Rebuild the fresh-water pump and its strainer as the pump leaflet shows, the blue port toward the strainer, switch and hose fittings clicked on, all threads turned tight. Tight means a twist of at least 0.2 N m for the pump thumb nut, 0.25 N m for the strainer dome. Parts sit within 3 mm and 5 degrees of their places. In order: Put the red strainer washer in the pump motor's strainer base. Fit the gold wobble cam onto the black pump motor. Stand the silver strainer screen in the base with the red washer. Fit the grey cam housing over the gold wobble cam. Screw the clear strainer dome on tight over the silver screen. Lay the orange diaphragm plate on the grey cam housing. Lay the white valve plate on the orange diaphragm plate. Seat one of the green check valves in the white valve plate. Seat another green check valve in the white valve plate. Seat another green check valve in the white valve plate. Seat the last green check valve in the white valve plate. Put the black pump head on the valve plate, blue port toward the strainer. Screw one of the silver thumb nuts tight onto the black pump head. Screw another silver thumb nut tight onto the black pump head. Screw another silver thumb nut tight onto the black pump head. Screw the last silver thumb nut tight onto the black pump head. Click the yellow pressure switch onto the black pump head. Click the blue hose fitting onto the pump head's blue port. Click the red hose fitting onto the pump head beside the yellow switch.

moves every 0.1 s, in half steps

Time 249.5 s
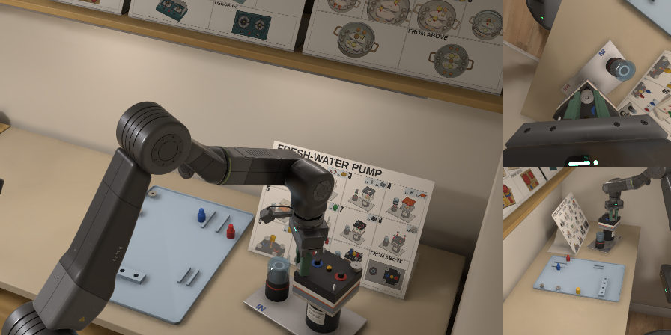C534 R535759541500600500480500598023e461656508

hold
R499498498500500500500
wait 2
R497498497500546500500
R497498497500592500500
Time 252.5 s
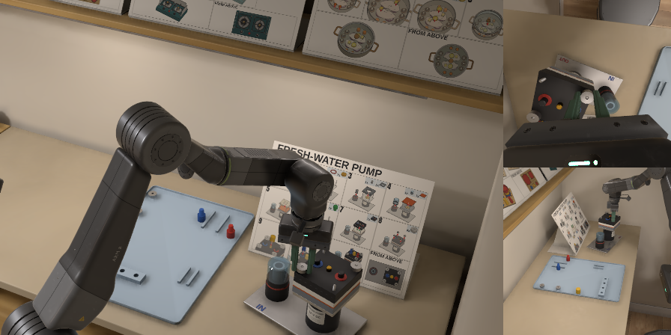C534 R535760542500600500405500532023e461656508

R499498498500566500500
R499498498500524500500
hold
hold
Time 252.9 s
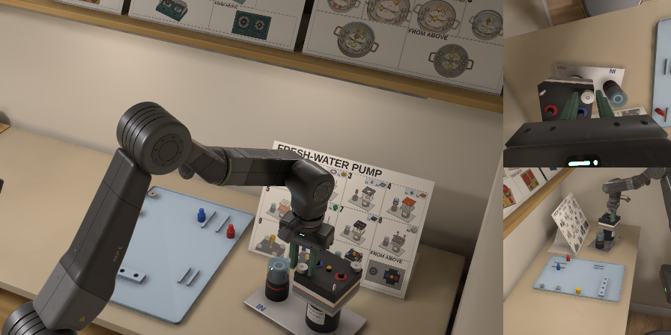C534 R536760541500600500414500550033e461656508

R496498499
R496498499500492500500
R496498499500454500500
R496498499500412500500
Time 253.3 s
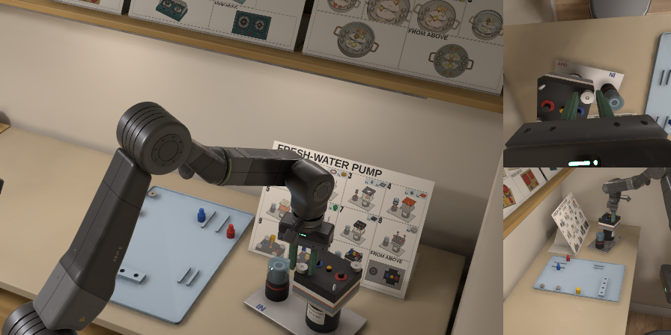C534 R535760541500600500404500529033e461656508

R498498499500392500500
R498498499500388500500
R499498498500388500500
R497498497502388501500
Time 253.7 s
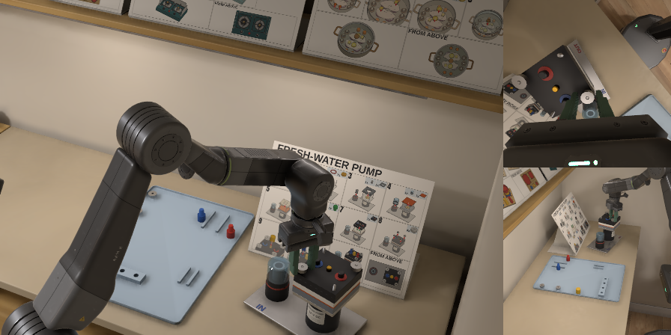C534 R535760541500600500414500449033e461656508

R497498497500388500500
R498498499500388500500
R498498499500388500500
R496498499500388500500
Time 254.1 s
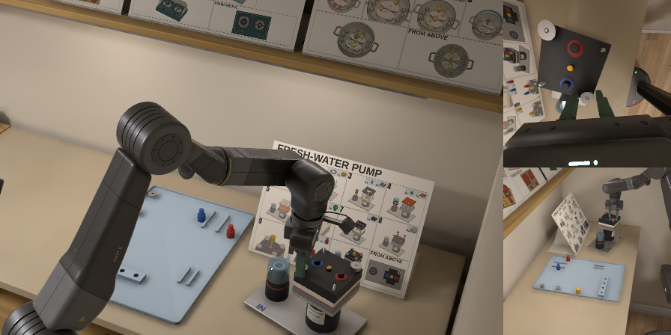C534 R535760541500600500480500402033e461656508

R497498497500388500500
R498498499500388500500
R498498499500388500500
R496498499500388500500
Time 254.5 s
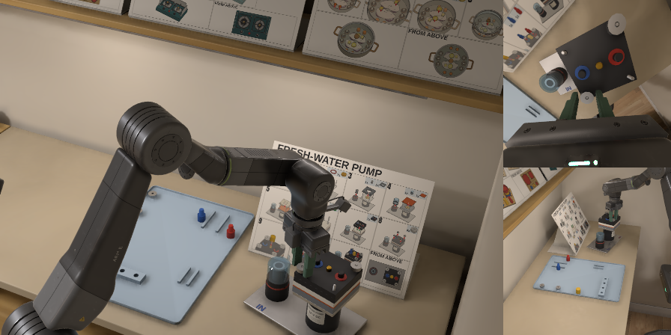C534 R535759541500600500559500420033e461656508

R497498497500388500500
R499498498500388500500
R498498499500388500500
R498498499500390500500
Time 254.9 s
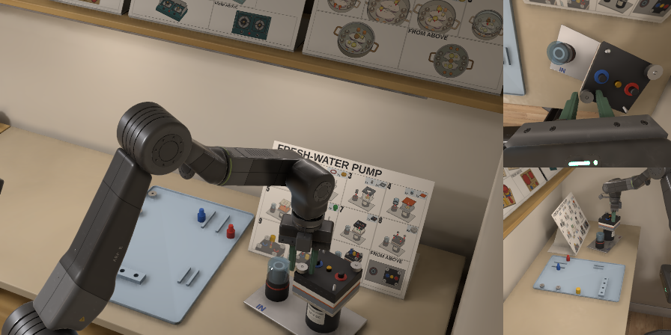C534 R535759541499600500599501490033e461656508

R498496499501390498500
R499498498501388498500
R497498497500388500500
R496498499500388500500
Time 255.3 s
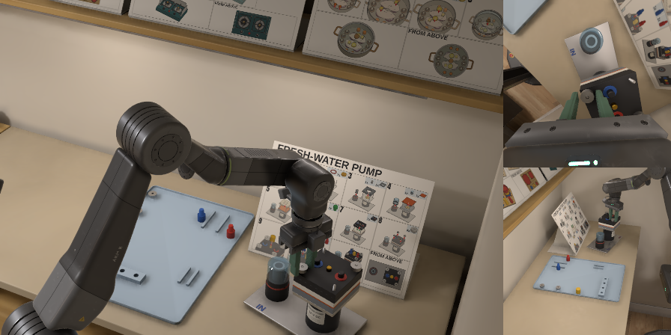C534 R535759541500600500575500567033e461656508

R498498499500388500500
R498498499500388500500
R499498498500388500500
R497498497500396500467
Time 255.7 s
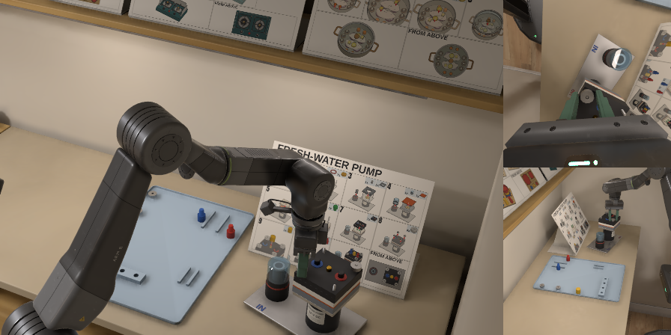C534 R535759541500600500501500600033e461656508

R496498499500432500500
R498498499502472501500
hold
hold
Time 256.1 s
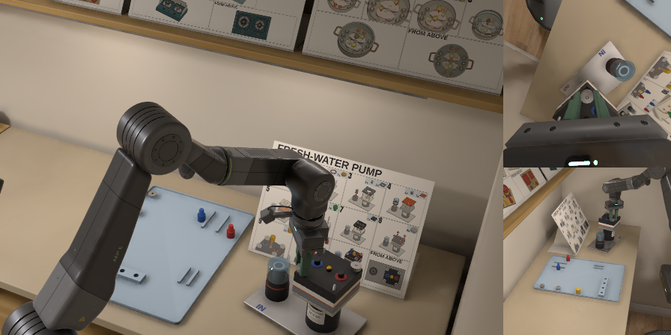C534 R535759541499600500480500598023e461656508

hold
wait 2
R497498497500544500500
R497498497500586500500
R497498497500602500500
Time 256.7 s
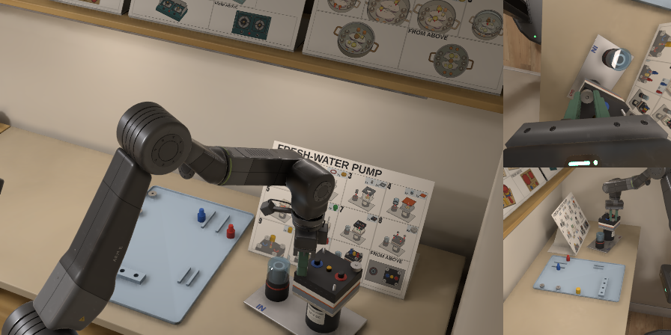C534 R535759541499600500520500598023e461656508

R497498497498604499500
R499498498498604499500
R499498498500604500500
R499498498500604500500
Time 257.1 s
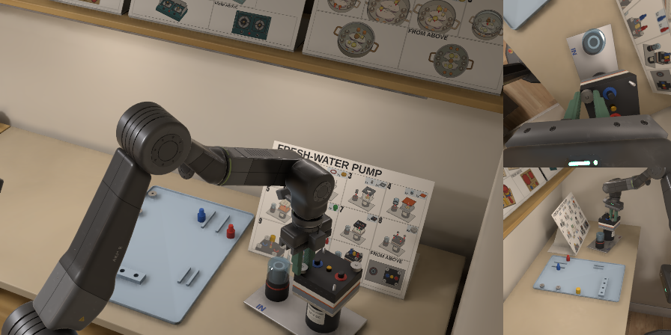C534 R535759541500600500583500555023e461656508

R499498498498604499500
R499498498500604500500
R499498498500604500500
R499498498500604500500
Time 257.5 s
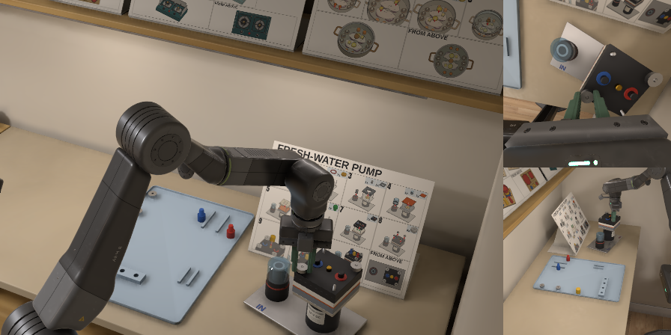C534 R535759541500600500598500482023e461656508

R499498498500606500500
R499498498500606500500
R499498498500604500500
R499498498500604500500
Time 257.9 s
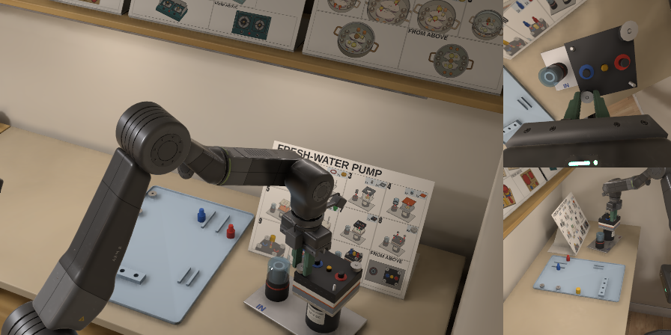C534 R535759541500600500557500418023e461656508

R499498498500604500500
R499498498500604500500
R499498498500604500500
R499498498500604500500
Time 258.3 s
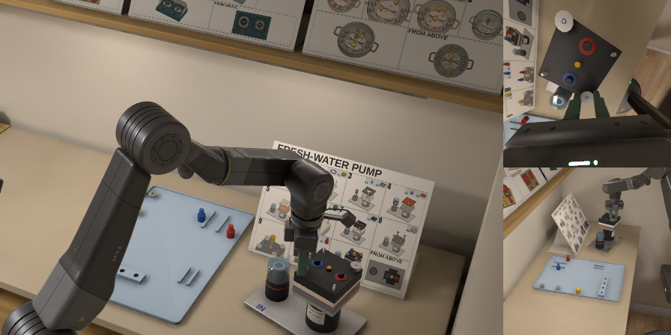C534 R535759541500600500483500401023e461656508

R499498498500604500500
R499498498500604500500
R499498498500604500500
R499498498500604500500
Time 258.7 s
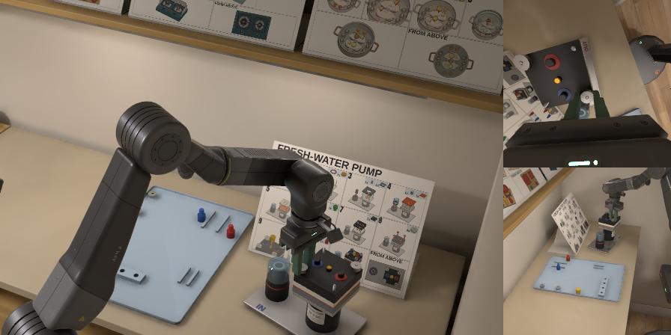C534 R535759542500600500419500442023e461656508

R499498498500604500500
R499498498500604500500
R499498498500604500500
R499498498500604500500
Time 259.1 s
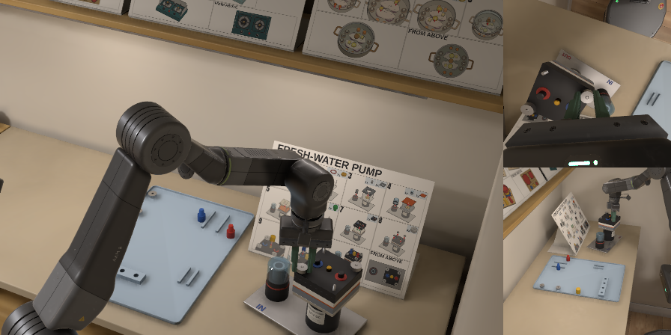C534 R535760542500600500401500515023e461656508

R499498498500598500510
R499498498500562500500
R499498498500522500500
hold
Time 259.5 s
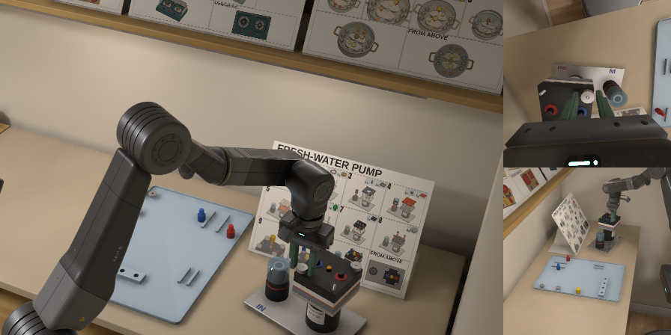C534 R536760541500600500414500550033e461656508

R496498499500492500500
R496498499500454500500
R496498499500412500500
R496498499500392500500
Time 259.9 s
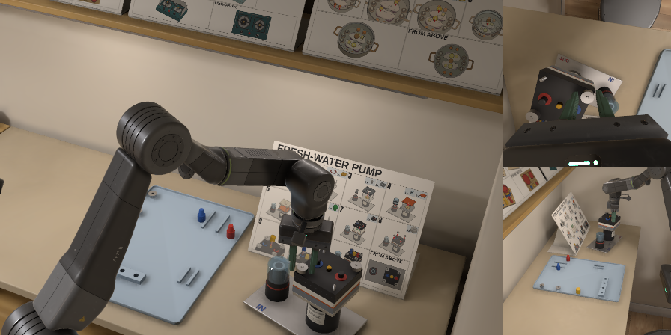C534 R535760541500600500400500509033e461656508

R498498499500388500500
R499498498500388500500
R499498498500388500500
R496498499502388501500
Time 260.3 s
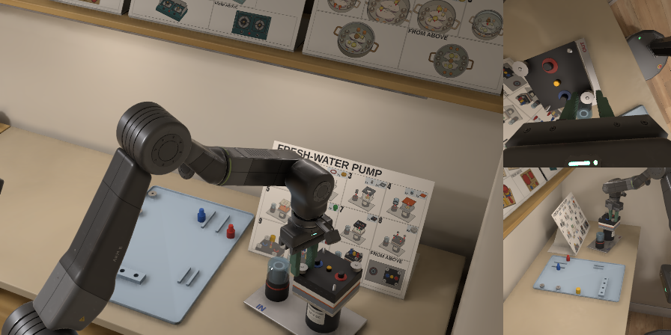C534 R535760541500600500426500432033e461656508

R496498499500388500500
R499498498500388500500
R498498499500388500500
R496500499500388500500
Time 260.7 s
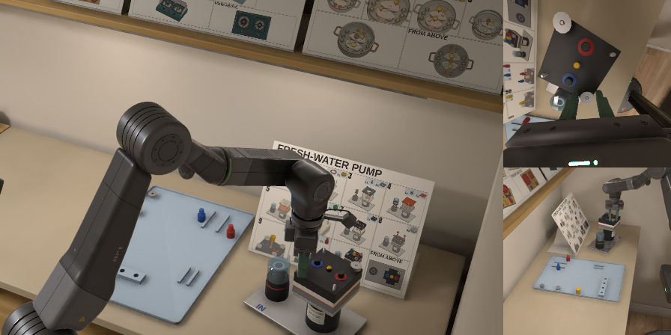C534 R535760541500600500501500400033e461656508

R496498499500388500500
R499498498500388500500
R499498498500388500500
R498498499500388500500
